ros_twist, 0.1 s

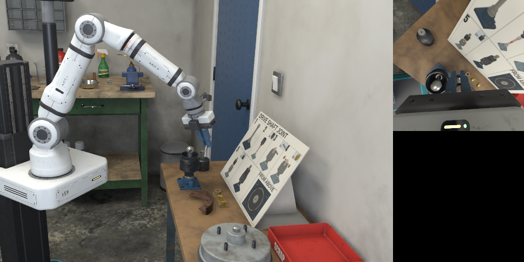R 557 285 173, 23 26 -94, 97 -3 23, 9. Camera 1177 -907 648, -46 83 -30, 87 50 4

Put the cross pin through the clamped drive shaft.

twist: {linear: {x: -0.108, y: 0.051, z: 0.053}, angular: {x: -0.95, y: -0.06, z: 0.55}}
gripper: {position: 0.000}
